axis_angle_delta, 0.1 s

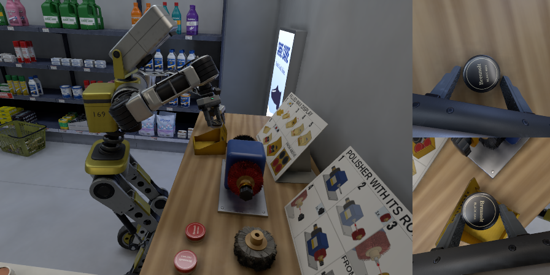R 413 -2 154, 24 -33 -91, -79 -61 1, 60. L 513 314 22, 28 28 -92, 71 -70 0, 71. Base. Camera 150 -1043 600, 19 88 -44, 98 -19 4

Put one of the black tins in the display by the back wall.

right position: 0.3 0.3 -5.0; rotation: 0.10 0.03 0.99 2.0; gripper: 5.8
left position: 0.0 0.0 0.0
